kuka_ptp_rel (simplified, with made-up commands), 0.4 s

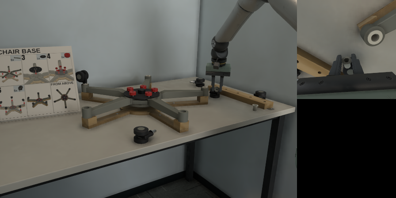R joints 19 46 -15 88 8 41 35, 558 -315 61, 4 -13 -99, 94 34 -1, 24. Torso joints 460. Camera 75 974 427, 54 -79 -30, -82 -57 1

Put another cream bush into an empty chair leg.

PTP_REL {A1 -1.40, A2 -4.58, A3 1.97, A4 -0.32, A5 4.12, A6 5.19, A7 3.73}
GRIP(0.4)
